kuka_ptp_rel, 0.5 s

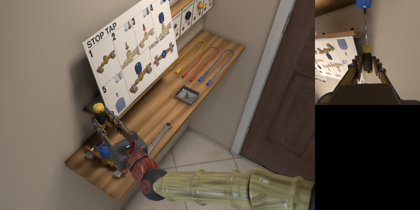R joints 5 -58 89 95 -138 41 -32, 583 -174 258, 85 -53 -6, 53 85 2, 32. Torso joints 118. Camera 206 371 1040, 23 -63 -74, -93 -37 3

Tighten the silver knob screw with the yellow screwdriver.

PTP_REL {A1 -0.02, A2 0.23, A3 0.64, A4 -0.25, A5 -0.45, A6 0.47, A7 0.61}
GRIP(18.2)
